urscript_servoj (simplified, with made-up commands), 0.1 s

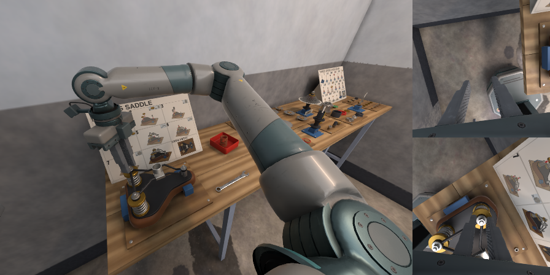R joints 106 25 -90 104 -74 93 -143, 553 -67 135, 0 0 -100, 67 -74 0, 21. L joints 110 44 -87 110 109 -100 61, 534 218 184, 0 0 -100, -14 -99 0, 44. Torso joints 575. Base. Head -38 35. Camera 125 -54 488, 64 -51 -57, -62 -79 0
right: servoj([1.8515, 0.4411, -1.5741, 1.8225, -1.2995, 1.6175, -2.4906])
right: rq_move(214)
left: servoj([1.9133, 0.7646, -1.5158, 1.9252, 1.9087, -1.7540, 1.0612])
left: rq_move(167)
set_torso([0.575])
set_base([0.000, 0.000, 0.0000])
set_head([-0.6678, 0.6027])

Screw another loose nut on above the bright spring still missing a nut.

right: servoj([1.8517, 0.4407, -1.5742, 1.8210, -1.2987, 1.6184, -2.4922])
right: rq_move(255)
set_base([0.000, 0.000, 0.0002])
set_head([-0.6667, 0.6027])
